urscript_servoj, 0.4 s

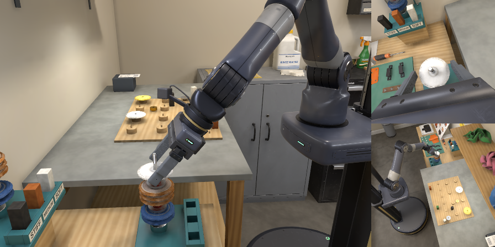R joints -36 52 71 -48 34 -106, 638 302 992, 64 -5 -76, -6 -100 1, 88. Torso joints 566. Base. Camera 653 862 1302, -14 -92 -36, -99 15 -2
servoj([-0.6215, 0.9018, 1.2396, -0.8316, 0.5913, -1.8458])
rq_move(51)
set_torso([0.566])
set_base([0.000, 0.000, 0.0000])

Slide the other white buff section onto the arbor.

servoj([-0.6374, 0.8072, 1.3191, -0.8193, 0.6122, -1.8507])
rq_move(42)
set_base([0.000, 0.000, -0.0001])
